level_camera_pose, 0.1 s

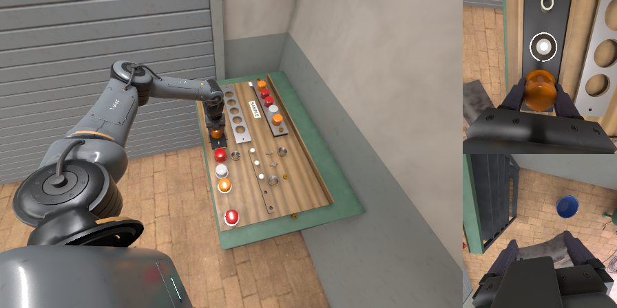R 357 564 -228, 0 100 0, 57 0 -82, 94. L -81 764 568, -3 99 12, 99 1 13, 56. Base. Head 55 61. Camera 831, 0 87 48, 100 0 0
R589641193500600500557500418094 L480691392497599512599501513056 B500500500 E500500

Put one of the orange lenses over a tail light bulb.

L480692392498600509599501513050
